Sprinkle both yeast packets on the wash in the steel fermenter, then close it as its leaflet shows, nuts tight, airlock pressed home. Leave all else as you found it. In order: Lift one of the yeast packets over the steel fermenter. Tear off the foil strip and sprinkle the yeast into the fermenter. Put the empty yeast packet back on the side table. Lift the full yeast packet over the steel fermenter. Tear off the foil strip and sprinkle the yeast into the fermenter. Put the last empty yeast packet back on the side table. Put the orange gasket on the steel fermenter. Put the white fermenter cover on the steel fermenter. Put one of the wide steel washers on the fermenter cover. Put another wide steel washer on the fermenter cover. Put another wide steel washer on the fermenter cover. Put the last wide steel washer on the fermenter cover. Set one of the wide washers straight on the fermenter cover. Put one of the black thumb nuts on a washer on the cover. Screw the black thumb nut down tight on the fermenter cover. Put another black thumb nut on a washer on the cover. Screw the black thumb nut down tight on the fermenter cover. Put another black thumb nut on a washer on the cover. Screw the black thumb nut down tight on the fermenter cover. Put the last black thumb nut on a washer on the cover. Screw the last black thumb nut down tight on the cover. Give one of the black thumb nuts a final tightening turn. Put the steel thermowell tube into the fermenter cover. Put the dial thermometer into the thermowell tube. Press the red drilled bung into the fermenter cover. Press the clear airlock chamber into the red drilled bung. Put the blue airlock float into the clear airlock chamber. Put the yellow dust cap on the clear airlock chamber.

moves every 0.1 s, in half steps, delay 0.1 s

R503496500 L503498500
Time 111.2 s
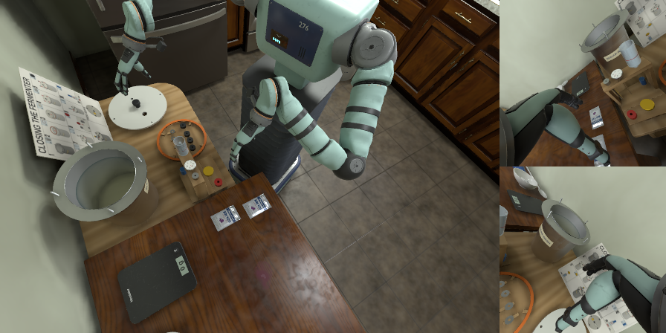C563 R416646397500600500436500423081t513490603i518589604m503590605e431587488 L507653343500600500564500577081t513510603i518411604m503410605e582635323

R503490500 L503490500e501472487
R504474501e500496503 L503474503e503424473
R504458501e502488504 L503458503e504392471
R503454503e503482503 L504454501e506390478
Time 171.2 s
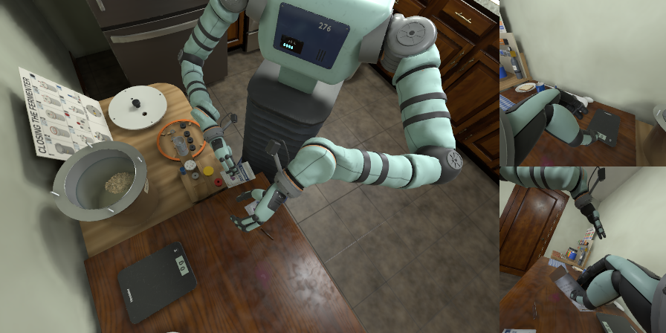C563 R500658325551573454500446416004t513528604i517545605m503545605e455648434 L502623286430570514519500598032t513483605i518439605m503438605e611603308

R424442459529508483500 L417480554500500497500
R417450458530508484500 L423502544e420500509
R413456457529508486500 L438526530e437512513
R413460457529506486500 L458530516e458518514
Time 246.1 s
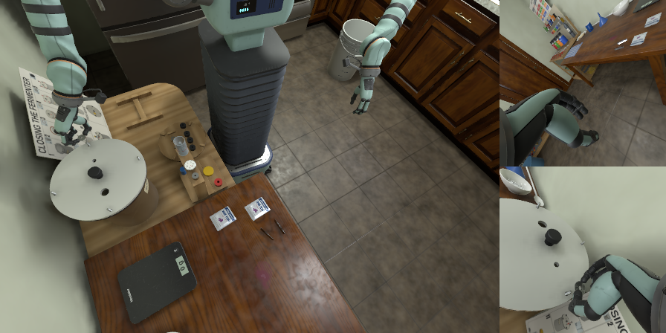C563 R386653344500600500450500413009t515523591i515553592m505538554e400547403 L614660398500600500487500599033t513483604i517439605m503438605e642580478

R499520504
R500514503
R500510503
hold
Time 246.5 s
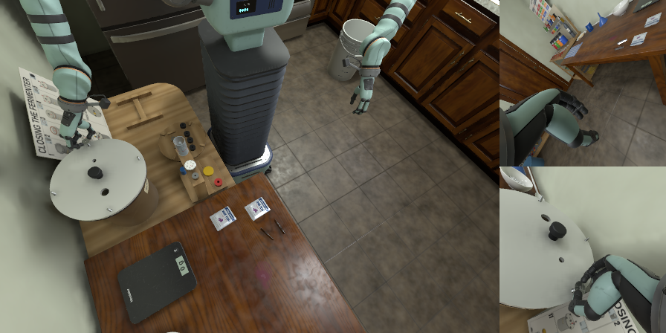C563 R385657344500600500450500413009t515523591i515553592m505538554e398550403 L614660398500600500487500599033t513483604i517439605m503438605e642580478

hold
hold
R501502501
R501508501
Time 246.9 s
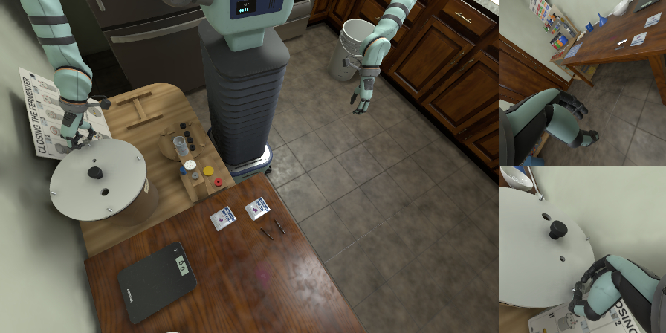C563 R386657344500600500450500413009t515523591i515553592m505538554e398551403 L614660398500600500487500599033t513483604i517439605m503438605e642580478

R500510503
R499512504
hold
hold
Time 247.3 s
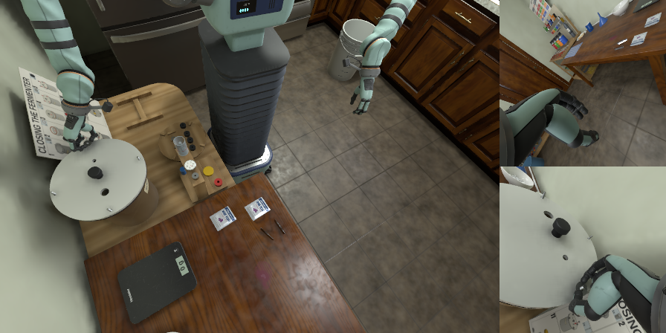C563 R386660344500600500450500413008t515524591i515552591m505538554e396553403 L614660398500600500487500599033t513483604i517439605m503438605e642580478

hold
Rt501503499i500497500
R499496504t500501500i500499500
R499494504t500499500i500500499
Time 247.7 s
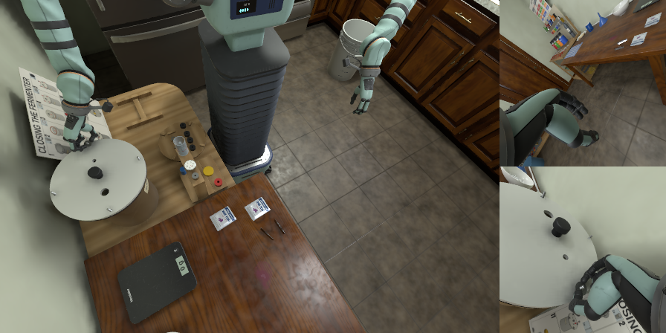C563 R386660344500600500450500413008t515524591i515552592m505538554e396553403 L614660398500600500487500599033t513483604i517439605m503438605e642580478

R500490503t499498500i500501499
R500478503t499497500i500502499
R500462506t500496500i500503500
R500450524t499494500i499507500m500499503
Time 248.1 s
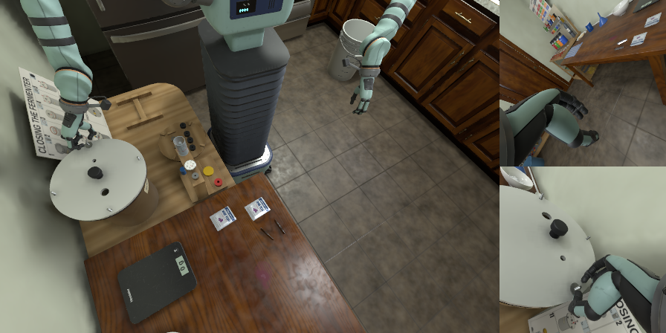C563 R385655345500600500450500413012t514522590i515555591m505538554e398549404 L614660398500600500487500599033t513483604i517439605m503438605e642580478

R497448548500498500500i499507500m500500505
R501458574500492500500m500499506
R509480589500486500500t500499500m500500505
R527522578501478499500
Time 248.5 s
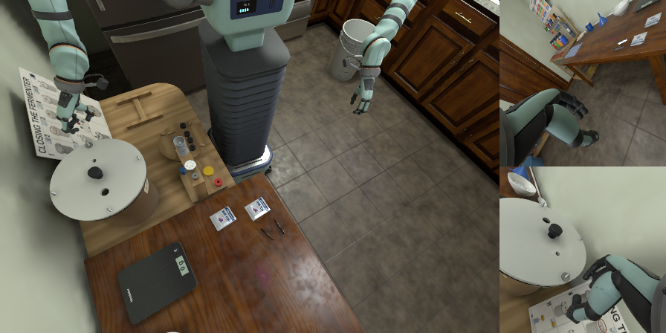C563 R386648359500600499455499411019t514517590i514561591m505537560e400539414 L614660398500600500487500599033t513483604i517439605m503438605e642580478

R547562558503468500500m500500502
R558580544503464500500
R559584537501462499500
R559582537500462500500
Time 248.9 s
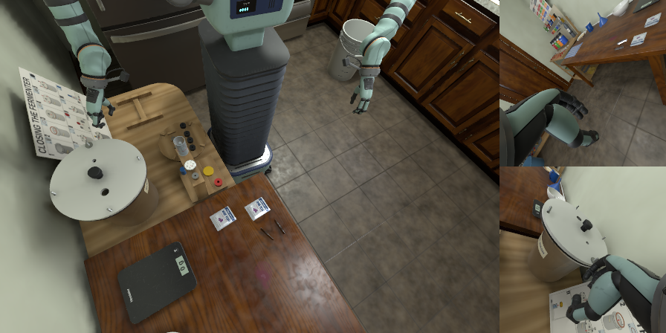C563 R396661368500600500476500403019t514517590i514561591m505537562e394547415 L614660398500600500487500599033t513483604i517439605m503438605e642580478

R559580539500464500500
R559580542500464500500
R558580544500464500500
R557580541500464500500
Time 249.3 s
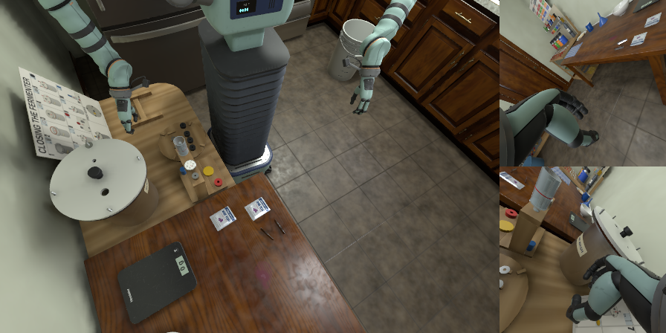C563 R411682378500600500507500400019t514517590i514561591m505537562e388569407 L614660398500600500487500599033t513483604i517439605m503438605e642580478

R556580539501464499500
R556580539501464499500
R556578539500464500500
R551570535500468500500
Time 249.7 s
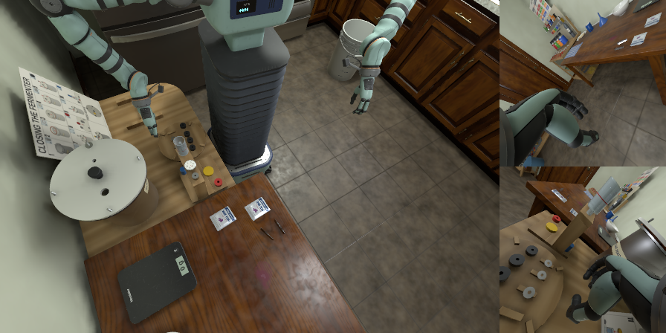C563 R422699385500600500531500405019t514517590i514561591m505537562e387584404 L614660398500600500487500599033t513483604i517439605m503438605e642580478

R544560532500474500500
R532544524501480501500
R521528516501486501500
R509512508
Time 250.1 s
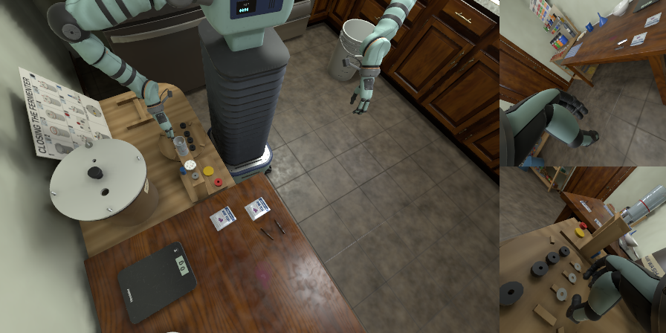C563 R430711391500600500548501413019t514517590i514561591m505537562e388600402 L614660398500600500487500599033t513483604i517439605m503438605e642580478

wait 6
R500498500
hold
hold
hold
R499510501t500501500i500499500
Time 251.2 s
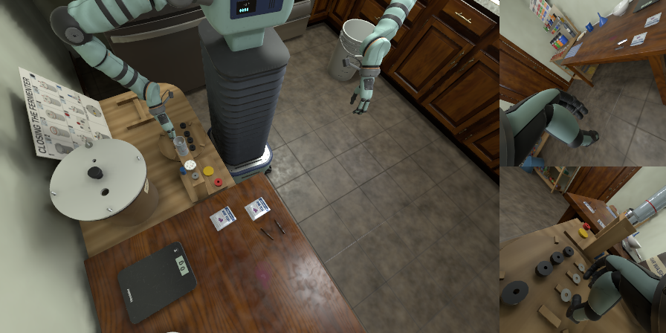C563 R431712392500600501550501413019t514517590i514561591m505537562e389602402 L614660398500600500487500599033t513483604i517439605m503438605e642580478

R497526503499498499500t500504499i500497499m500500499
R499530504t500501500i500499500m500500501e510530498
R499530504t500503499i500497499m500500499
R500526503t500499500i500500501m500500501
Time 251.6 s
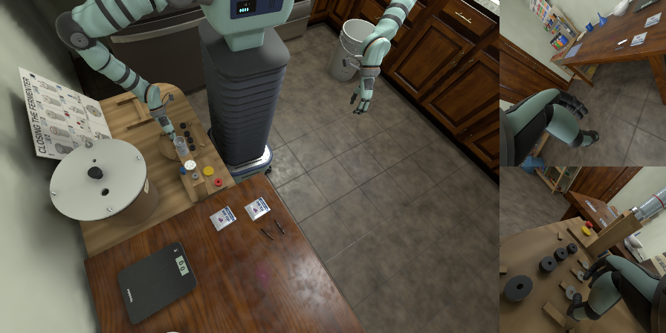C563 R431717392500600500550500414016t514519590i514560591m505537562e390606402 L614660398500600500487500599033t513483604i517439605m503438605e642580478

R500522503t500502500i500497500m500500499
Rt500499501i500501501m500500501
R500502500
hold
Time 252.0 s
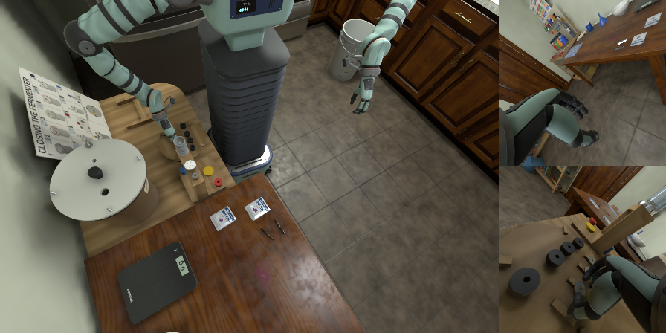C563 R431722392500600500550500414015t514520590i514558591m505537562e391611403 L614660398500600500487500599033t513483604i517439605m503438605e642580478

hold
R500496503t500503500i500497500
Rt501505500i501495500
hold
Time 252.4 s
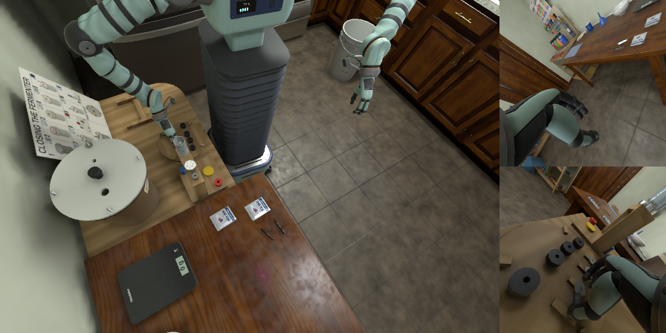C563 R431722392500600500550500414014t514520591i514558592m505537563e392611403 L614660398500600500487500599033t513483604i517439605m503438605e642580478

Ri501495500
Rt500502500i500495500
Ri500495500
Rt500499499i500499499m500500499
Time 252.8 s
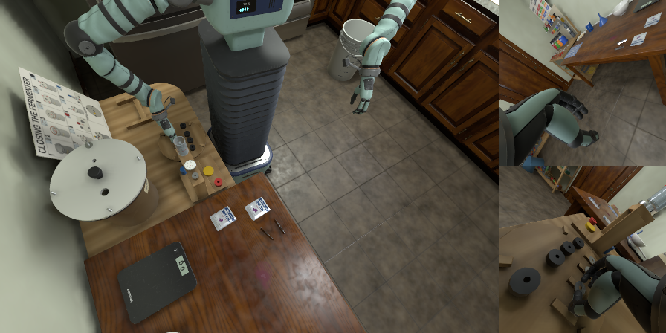C563 R431722392500600500550500414009t514523591i515553592m505537563e392611403 L614660398500600500487500599033t513483604i517439605m503438605e642580478

Rt500502498i501497498m500500497
R499496501
R499480501t500505498i500496498m500500497
R499458499500502500500m500500497
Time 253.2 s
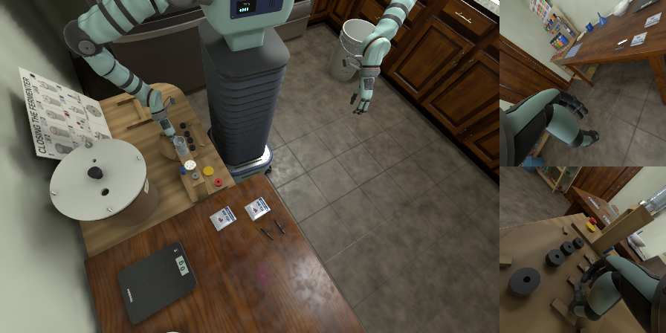C563 R431722392500600500550500414009t515523590i515553592m505537560e391611403 L614660398500600500487500599033t513483604i517439605m503438605e642580478

R497436492500508500500
R492418485500518500500t500503499i501495498m500500497
R486404474500526500500e486412498
R480396466499534499500e491404498
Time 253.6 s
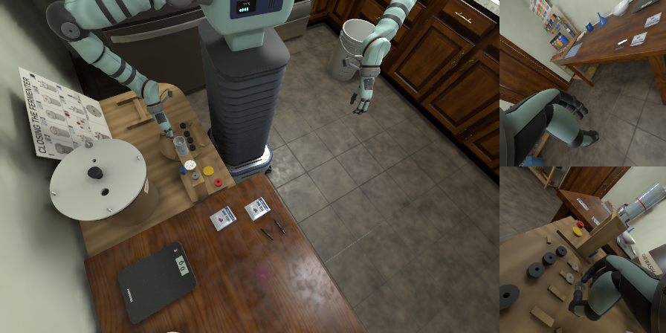C563 R429707389500600500542500409009t515523591i515553592m505537557e388599403 L614660398500600500487500599033t513483604i517439605m503438605e642580478

R478396462499538499500t500504498m500501498
R478396462500538500500
R478394462500538500500
R477394460499538499500
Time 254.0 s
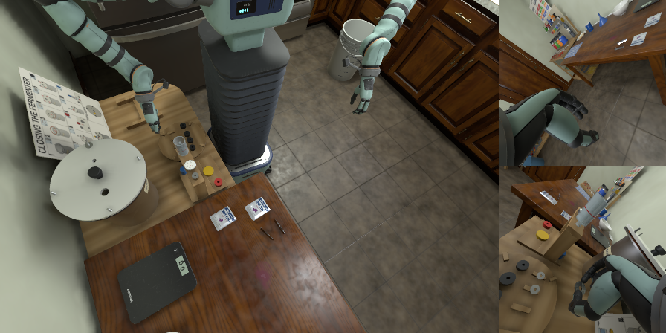C563 R424681380500600500512500401009t515523591i515553592m505538554e388572405 L614660398500600500487500599033t513483604i517439605m503438605e642580478

R475398456499538499500
R472402453500538500500
R467410447500538500500
R463420440499538501500
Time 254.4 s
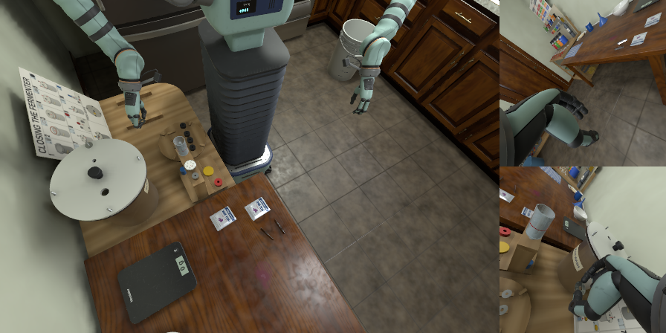C563 R417661369500600500483500401009t515523591i515553592m505538554e392553413 L614660398500600500487500599033t513483604i517439605m503438605e642580478

R455430430499538501500
R449440422499538499500
R445454418499536499500
R441470413500534500500
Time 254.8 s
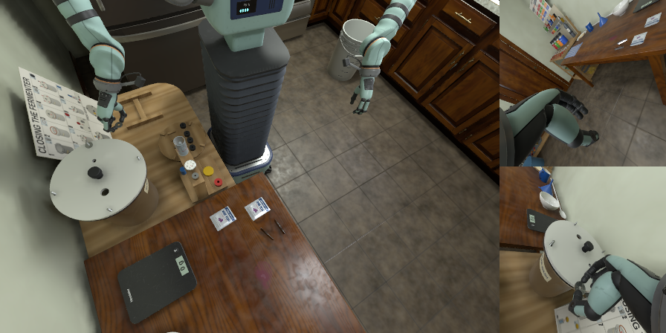C563 R408649354500600500459500409009t515523591i515553592m505538554e394547416 L614660398500600500487500599033t513483604i517439605m503438605e642580478

R438484410500530500500
R437494411499528501500
R436502410499526501500
R436508410499524501500
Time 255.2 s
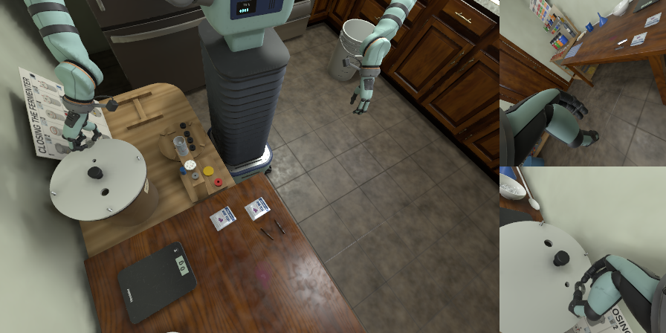C563 R395646334501600500440501420009t515523591i515553592m505538554e392554410 L614660398500600500487500599033t513483604i517439605m503438605e642580478

R436510410499524501500
R437508411499524501500
R442508421497522503500
R453508433497520503500
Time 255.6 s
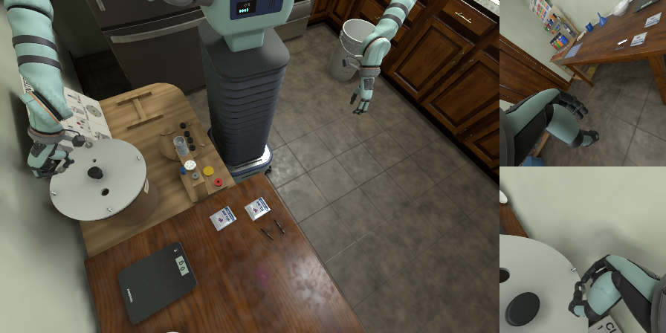C563 R381648314501600500427501432009t515523591i515553592m505538554e391571400 L614660398500600500487500599033t513483604i517439605m503438605e642580478

R465506452500514503500e523552453
R477504469500510503500
R489500485
R497498497
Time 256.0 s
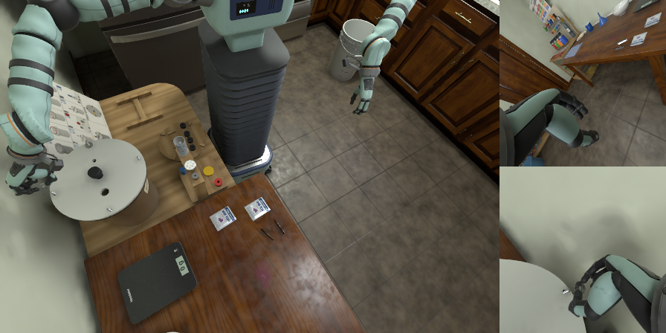C563 R374650304501600500420501440009t515523591i515553592m505538554e395583390 L614660398500600500487500599033t513483604i517439605m503438605e642580479

hold
R499498504499500501500
hold
hold
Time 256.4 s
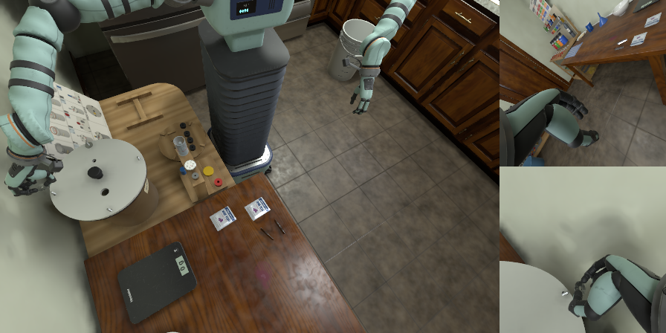C563 R374650304500600500420500440009t515523591i515553592m505538554e395584390 L614660398500600500487500599033t513483604i517439605m503438605e642580479

hold
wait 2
R503496505
hold
hold
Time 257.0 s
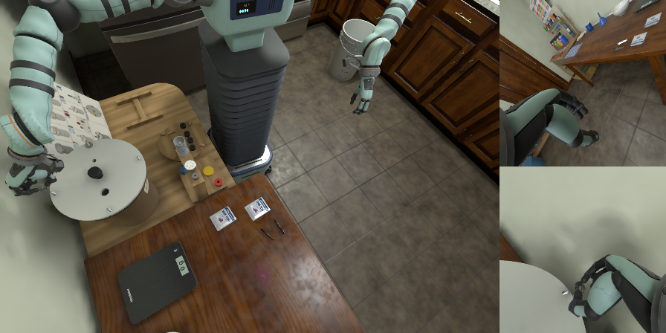C563 R374650304500600500420500440009t515523591i515553592m505538554e395584390 L614660398500600500487500599033t513483604i517439605m503438605e642580479

hold
R503510500
R504524498
R503526500
R500520503
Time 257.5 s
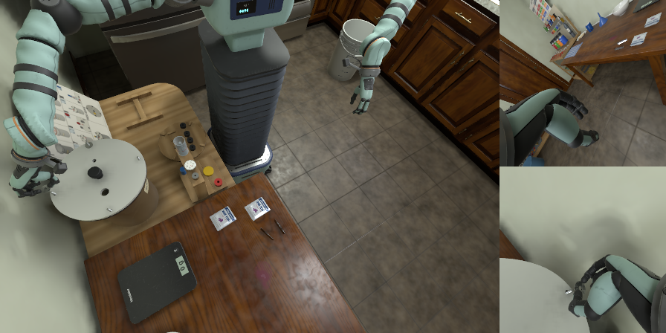C563 R375654303500600500420500440009t515523591i515553592m505538554e396586389 L614660398500600500487500599033t513483604i517439605m503438605e642580479

R502514504
R502508504
R500502503
hold
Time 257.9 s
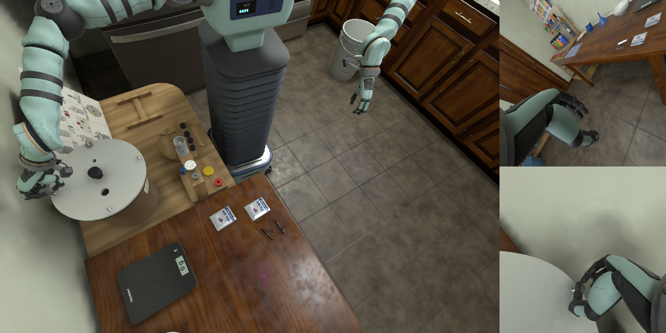C563 R375657303500600500420500440009t515523591i515553592m505538554e396588389 L614660398500600500487500599033t513483604i517439605m503438605e642580479

hold
R501502501
R501508501
R500510503
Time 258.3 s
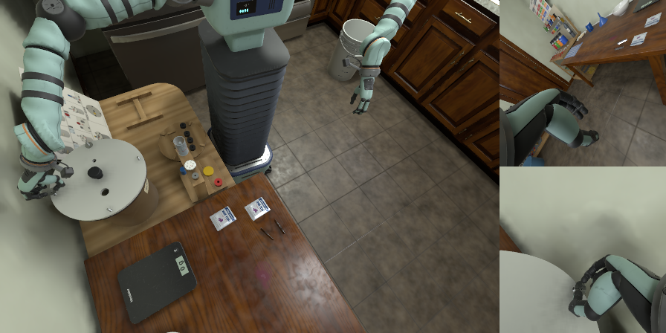C563 R375657303500600500420500440009t515524591i515552591m505538554e396588388 L614660398500600500487500599033t513483604i517439605m503438605e642580479

R500512503
R500506503t500501500i500498500
Rt500501500i500499500m500500501
Rt500501500i500498500
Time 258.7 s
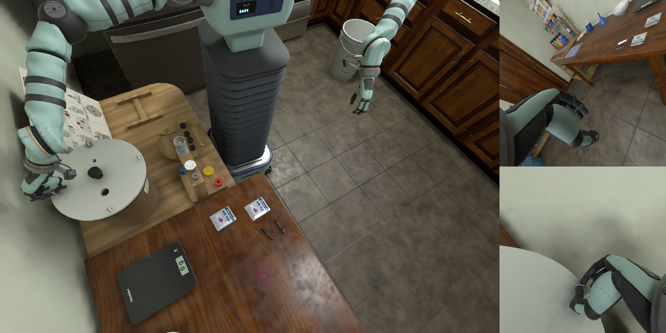C563 R375660303500600500420500440004t515527590i515549590m505538554e396589388 L614660398500600500487500599033t513483604i517439605m503438605e642580479

Rt500502500i500497500
Rt500502500m500500499
Rt500503499i500496499
hold
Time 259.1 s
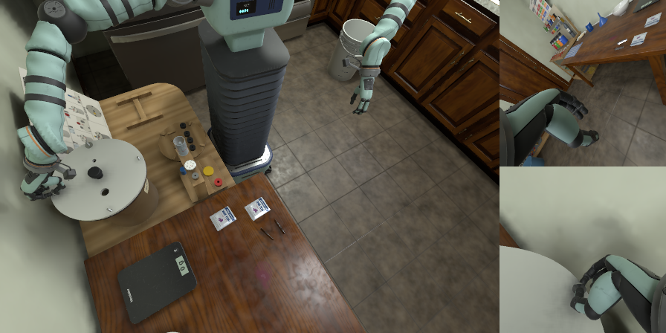C563 R375660303500600500420500440001t515529589i515548591m505538554e396589388 L614660398500600500487500599033t513483604i517439605m503438605e642580479

Ri501496499
hold
Rt500501500
hold
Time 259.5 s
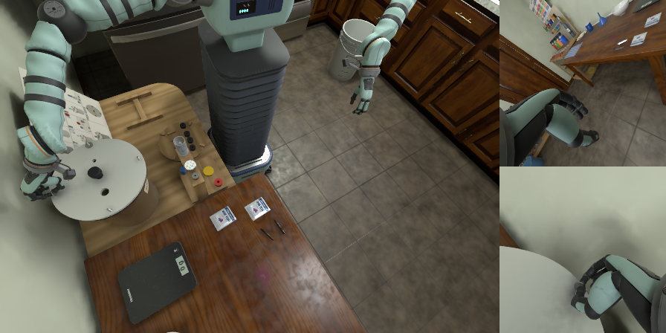C563 R375660303500600500420500440000t515530589i516547591m505538554e396589388 L614660398500600500487500599033t513483604i517439605m503438605e642580479

hold
R503496503i500497499
R503494503i500499500
Rt500499500i500501500
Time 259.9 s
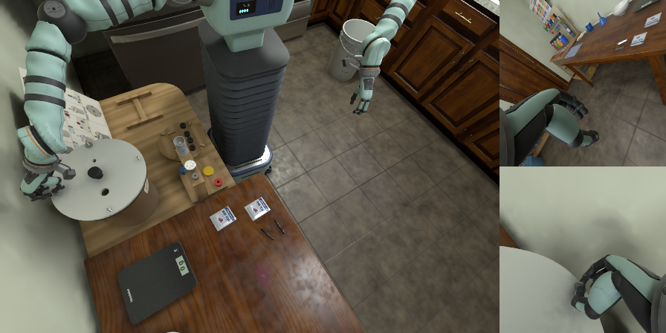C563 R375660303500600500420500440000t515530589i516547592m505538554e396589388 L614660398500600500487500599033t513483604i517439605m503438605e642580479

R503490503t500498500i500502500
R502474504t500497500
R499460510t500497500i500503500
R495458533500498500500t499494501i499507500m500499502
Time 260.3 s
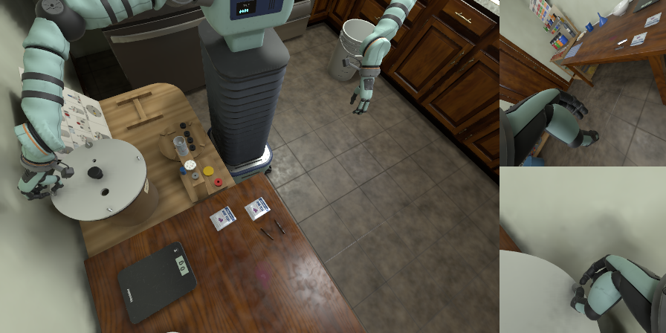C563 R375655304500600500420500440003t515528589i516549592m505538554e395586389 L614660398500600500487500599033t513483604i517439605m503438605e642580479

R492462560500496500500t499489502i498512500m500499505
R489468587500494500500t499491502m500499506
R489474605500494500500t500494500m500500505
R489476614501492499500m500500504
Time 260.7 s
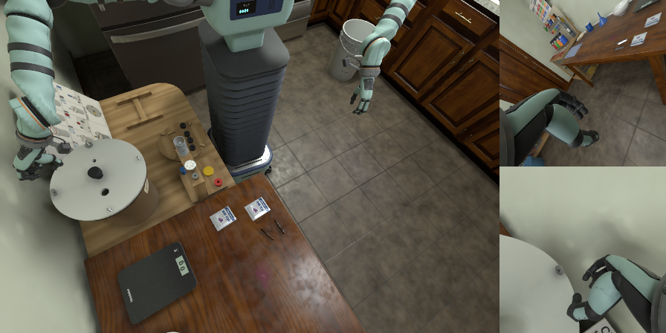C563 R373650318499600499423499437017t514518591i514560592m505536559e391574398 L614660398500600500487500599033t513483604i517439605m503438605e642580479

R489478614501492499500
R495482614501490499500
R502492615501486499500
R516508611503478500500
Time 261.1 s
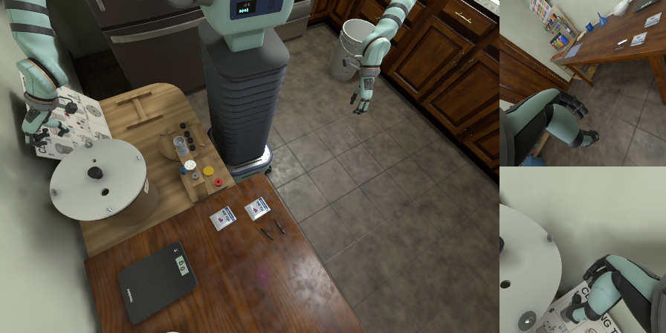C563 R371646345499600499429498430019t514517590i514561592m505536562e394549412 L614660398500600500487500599033t513483604i517439605m503438605e642580478

R530524605503472500500
R544542588503468497500
R556556569503464497500
R563564546501462499500
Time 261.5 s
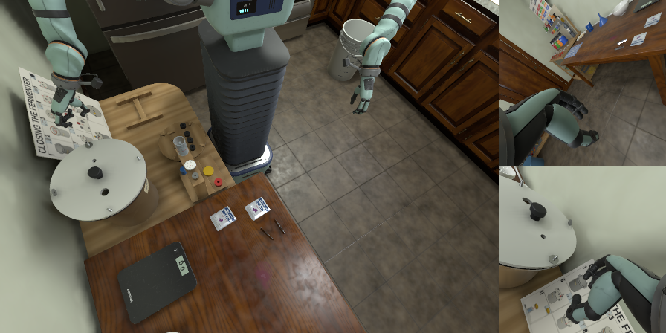C563 R380655364499600500447499415019t514517590i514561592m505536562e392548421 L614660398500600500487500599033t513483604i517439605m503438605e642580478

R568568532501462499500
R569570525501462499500
R571570523501462499500
R571568523500462500500
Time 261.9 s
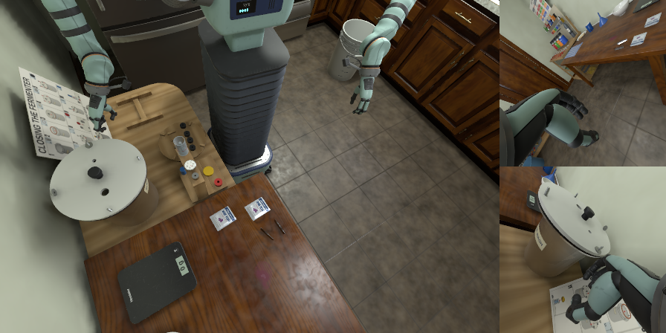C563 R396671370500600500474500403019t514517590i514561592m505536562e388558415 L614660398500600500487500599033t513483604i517439605m503438605e642580478

R568568523500462500500
R568568523500462500500
R569568525501462499500
R569568525501462499500
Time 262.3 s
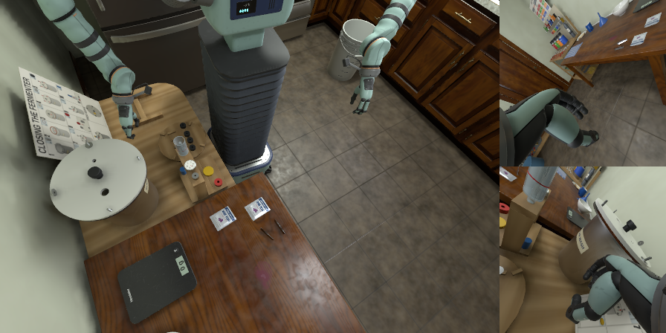C563 R409685374500600500499500400019t514517590i514561592m505536562e388569406 L614660398500600500487500599033t513483604i517439605m503438605e642580478

R568568523500462500500
R568568523500462500500
R568566523500464500500
R561560522500468500500
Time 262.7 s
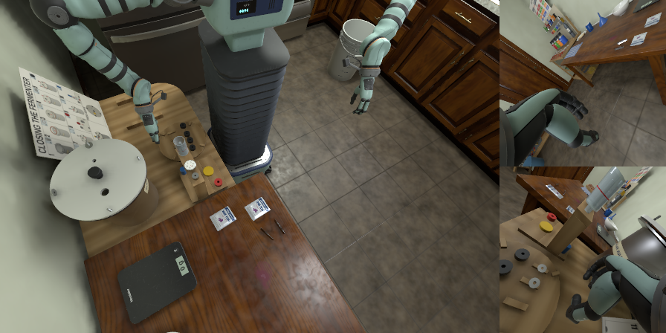C563 R424700379500600500528500404019t514517590i514561592m505536562e391586396 L614660398500600500487500599033t513483604i517439605m503438605e642580478

R552552520500472500500
R539538513500478500500
R526522510500486500500
R513510506500492500500
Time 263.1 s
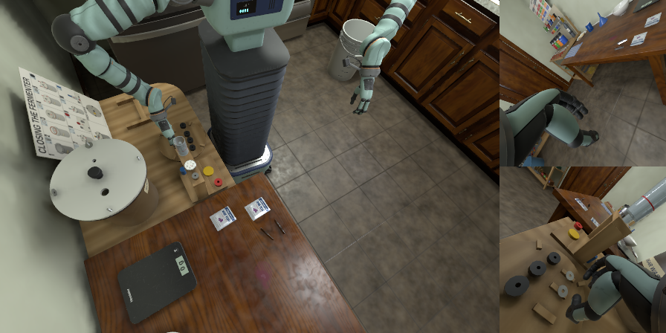C563 R435711382500600500546500411019t514517590i514561592m505536562e395600391 L614660398500600500487500599033t513483604i517439605m503438605e642580478

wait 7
R499498501
hold
hold
R499510501i500499499
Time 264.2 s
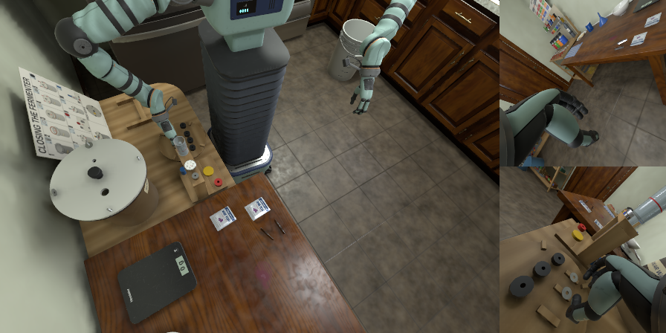C563 R435712383500600500548500412019t514517590i514561592m505536562e396602391 L614660398500600500487500599033t513483604i517439605m503438605e642580478

R499524501t500501501i500499500
R499530501
R500530503t500501500
R499526504
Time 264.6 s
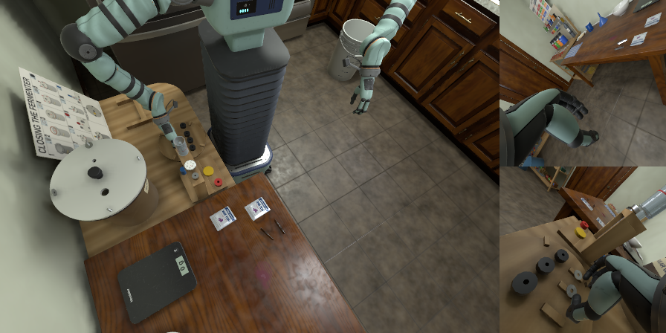C563 R435718383500600500548500412018t514518591i514561592m505536562e398608391 L614660398500600500487500599033t513483604i517439605m503438605e642580478

R500520503
R500512503
hold
hold
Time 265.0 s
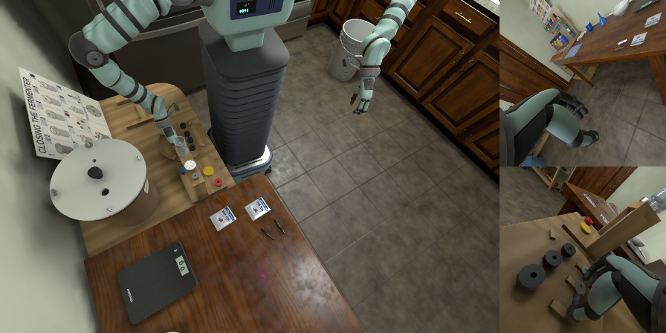C563 R435722383500600500548500412018t514518590i514561592m505536562e399611391 L614660398500600500487500599033t513483604i517439605m503438605e642580478

hold
Rt501505500i501495500
hold
Rt500504500i500495500
Rt500502500i501495500
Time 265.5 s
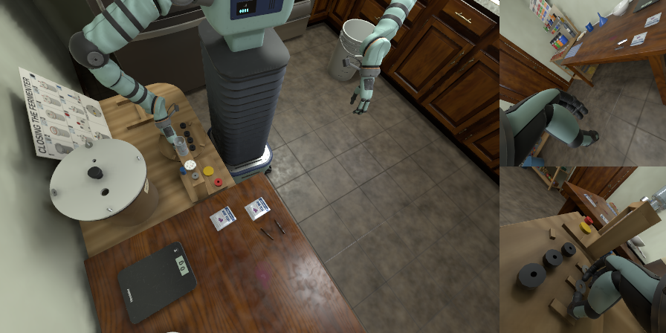C563 R435722383500600500548500412011t515522590i514556592m505536562e399611391 L614660398500600500487500599033t513483604i517439605m503438605e642580478

Ri501495500
Rt500502500i501495500
Rt500499500i500499499
Rt500502499i500497498m500500499
